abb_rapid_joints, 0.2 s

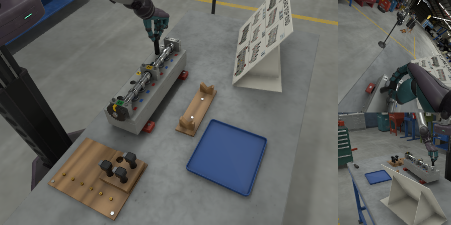R joints 6 69 51 94 -33 18 -45, 461 350 1044, 0 2 -100, 3 100 2, 20, tips 14 28 124, 23 64 125, 6 64 125, -10 43 56, -22 42 51. Torso joints 924. Base. Camera 909 -358 1568, -33 56 -76, 89 45 -5
MoveAbsJ [5.8,69.1,50.8,93.7,-32.8,17.7,-44.8], vmax, fine, tool0;
g_MoveTo 20.5;
Set_thumb [13.8,28.4,124.1];
Set_index [23.3,63.7,125.1];
Set_middle [6.4,64.0,125.0];
Set_ring [-9.9,43.1,55.6];
Set_little [-21.8,41.7,50.5];
Set_torso [923.9];
Set_base [0.0,0.0,0.0];

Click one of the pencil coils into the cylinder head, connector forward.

MoveAbsJ [5.5,70.0,50.4,93.3,-33.1,17.3,-45.1], vmax, fine, tool0;
g_MoveTo 5.8;
Set_thumb [15.7,50.6,116.5];
Set_index [21.6,53.4,121.4];
Set_middle [5.4,52.4,120.1];
Set_ring [-10.1,43.3,55.4];
Set_little [-21.2,40.8,51.1];
